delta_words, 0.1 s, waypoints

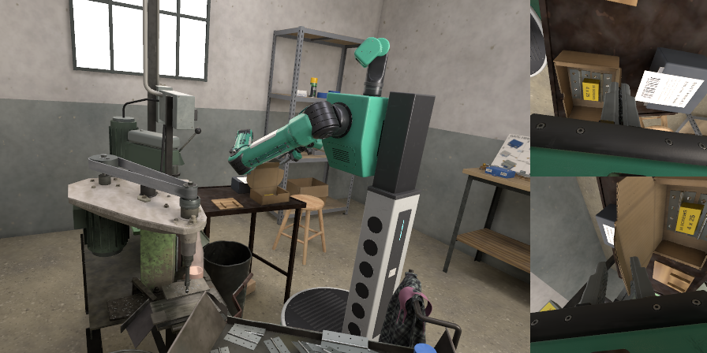R 129 418 1840, -65 68 33, 37 67 -65, 30. L -48 489 1782, 16 98 10, -48 -1 88, 2. Base. Camera 836, 3 27 96, 100 -9 0

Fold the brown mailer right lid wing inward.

R right 26 up 17 away 31 tipaway 0 L right 0 tipnear 1 close 2 B500500500
